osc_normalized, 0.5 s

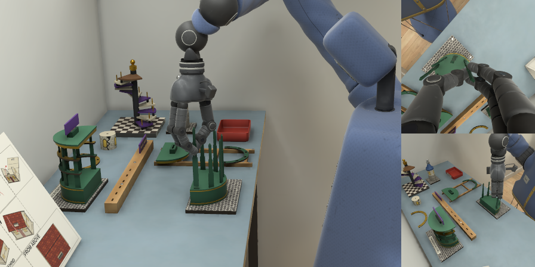R 475 144 962, -5 14 -99, 41 91 11, 0, tips 0 -7 174, 15 7 177, -15 4 175. Base. Camera -379 1403 1543, 52 -79 -34, -84 -54 -4

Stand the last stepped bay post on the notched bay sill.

[-0.007, 0.006, -0.085, 0.000, 0.000, 0.000, 1.00, 0.000, -0.002, 0.008, 0.000, -0.007, -0.006, 0.000, 0.000, 0.000, 0.000, 0.000, 0.000]
